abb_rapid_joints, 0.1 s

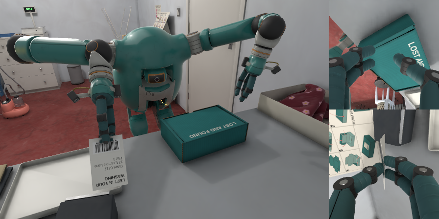R joints 118 85 -79 111 -118 69 69, 646 -291 972, 70 -11 -71, -70 9 -71, 0, tips 0 -8 145, 12 6 146, -12 5 146. L joints 125 74 -84 91 -60 88 14, 524 200 943, -14 -21 -97, 86 -52 -1, 27, tips 0 23 145, 12 -21 146, -12 -22 146. Torso joints 364. Base. Camera 1058 -284 1238, -84 29 -46, 34 94 -4
T_ROB_R: MoveAbsJ [117.5,84.8,-79.2,111.5,-118.4,68.9,69.5], vmax, fine, tool0;
T_ROB_R: g_MoveTo 0.0;
T_ROB_R: Set_thumb [0.0,-7.5,144.6];
T_ROB_R: Set_index [11.5,5.7,145.8];
T_ROB_R: Set_middle [-11.5,5.5,145.9];
T_ROB_L: MoveAbsJ [124.8,73.6,-84.1,91.4,-60.1,88.4,13.9], vmax, fine, tool0;
T_ROB_L: g_MoveTo 27.5;
T_ROB_L: Set_thumb [0.0,23.0,145.1];
T_ROB_L: Set_index [11.5,-21.4,146.5];
T_ROB_L: Set_middle [-11.5,-21.7,146.4];
Set_torso [364.1];
Set_base [0.0,0.0,0.0];

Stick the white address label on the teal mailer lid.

T_ROB_R: MoveAbsJ [119.5,82.2,-78.6,118.8,-119.3,74.0,76.3], vmax, fine, tool0;
T_ROB_R: Set_thumb [0.0,1.1,140.8];
T_ROB_R: Set_index [11.5,-0.3,143.2];
T_ROB_R: Set_middle [-11.5,-0.7,143.3];
T_ROB_L: MoveAbsJ [124.9,73.6,-84.1,91.4,-60.1,88.4,14.0], vmax, fine, tool0;
T_ROB_L: g_MoveTo 28.2;
T_ROB_L: Set_thumb [0.0,23.3,145.1];
T_ROB_L: Set_index [11.5,-22.4,146.3];
T_ROB_L: Set_middle [-11.5,-22.5,146.5];
Set_base [0.0,-0.1,0.0];
